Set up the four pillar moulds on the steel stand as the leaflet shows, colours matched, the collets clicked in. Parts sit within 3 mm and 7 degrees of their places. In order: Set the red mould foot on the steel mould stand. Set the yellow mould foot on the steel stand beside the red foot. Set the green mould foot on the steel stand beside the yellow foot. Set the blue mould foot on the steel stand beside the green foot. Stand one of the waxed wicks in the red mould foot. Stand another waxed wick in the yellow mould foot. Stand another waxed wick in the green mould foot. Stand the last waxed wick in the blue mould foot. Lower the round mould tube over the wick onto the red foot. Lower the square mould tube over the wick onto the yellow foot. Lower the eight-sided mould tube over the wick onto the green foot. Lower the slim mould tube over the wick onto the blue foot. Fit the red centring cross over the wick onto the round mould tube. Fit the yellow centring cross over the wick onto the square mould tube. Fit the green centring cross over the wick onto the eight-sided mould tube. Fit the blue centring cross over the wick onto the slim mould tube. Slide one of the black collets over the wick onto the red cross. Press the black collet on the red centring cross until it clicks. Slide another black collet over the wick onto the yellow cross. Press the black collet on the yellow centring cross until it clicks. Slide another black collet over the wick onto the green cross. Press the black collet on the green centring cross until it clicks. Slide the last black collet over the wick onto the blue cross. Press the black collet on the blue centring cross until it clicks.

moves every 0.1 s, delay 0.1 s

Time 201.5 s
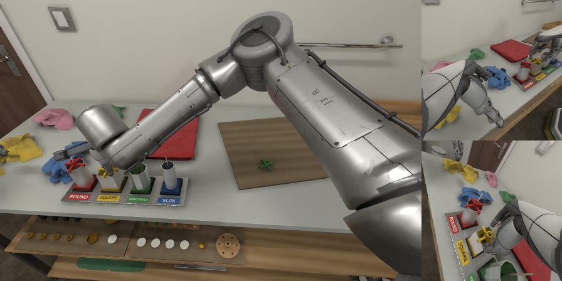C540 R424604348491600500441495581030t513519634i516583635m507547580r489544571e528523338 L347594336548587485470500405104t509510633i525388635m507387635r489387631e355572246 E485540

R502463499e503474493
R505459500e506470492
R511462501500501500500e512474494
R524471503500504500500e520481498
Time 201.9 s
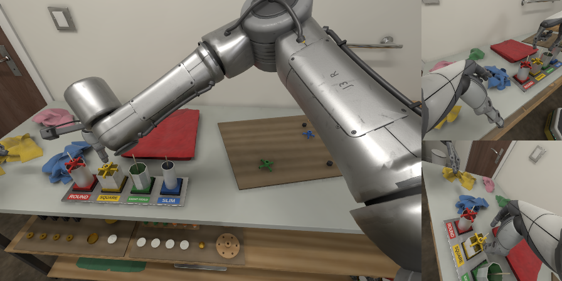C540 R426589348491600500441495581030t513519634i516583635m507547580r489544571e530513336 L347594336548587486470500405104t509510633i525388635m507387635r489387631e355572246 E485540

R538479505500506500500e530483500
R549488507500509500500e537487502
R554495508500511500500e539493503
R556502508500513499500e539498503
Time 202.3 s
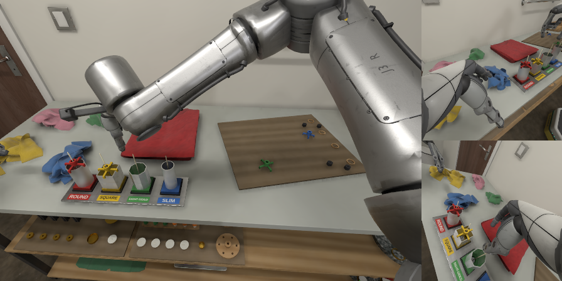C540 R442581351490600501450494586030t513519634i516583635m507547580r489544571e543505336 L347594336548587485470500405104t509510633i525388635m507387635r489387631e355572246 E485540

R557507508500514499500e537500501
R556510508500515499500e536500500
R556511508500516499500e534503500
R556512508500517499500e533506500
